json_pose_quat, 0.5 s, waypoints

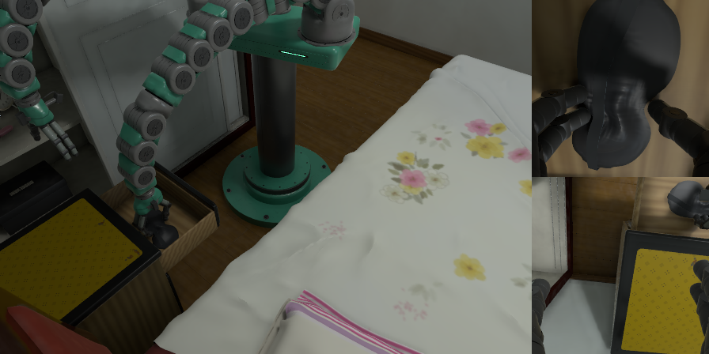R 747 -328 313, 0 -1 -100, 11 99 -1, 126, tips 0 -75 146, 12 74 147, -12 74 147. L 697 -92 22, 0 0 -100, -97 26 0, 53, tips 0 34 146, 12 -37 146, -12 -35 146. Camera 1240 606 1037, -61 -33 -72, -44 90 -4
{"right": {"position": [0.747, -0.328, 0.313], "rotation": [0.001, -0.053, -0.999, 0.003], "gripper": 0.126, "thumb": [0.000, -0.075, 0.146], "index": [0.012, 0.074, 0.147], "middle": [-0.012, 0.074, 0.147]}, "left": {"position": [0.697, -0.092, 0.022], "rotation": [0.000, -0.608, 0.794, -0.001], "gripper": 0.053, "thumb": [0.000, 0.034, 0.146], "index": [0.012, -0.037, 0.146], "middle": [-0.012, -0.035, 0.146]}}

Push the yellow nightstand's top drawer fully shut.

{"left": {"position": [0.688, -0.104, 0.095], "rotation": [0.001, -0.609, 0.793, -0.001], "gripper": 0.051, "thumb": [0.000, 0.034, 0.145], "index": [0.012, -0.033, 0.147], "middle": [-0.012, -0.033, 0.147]}}
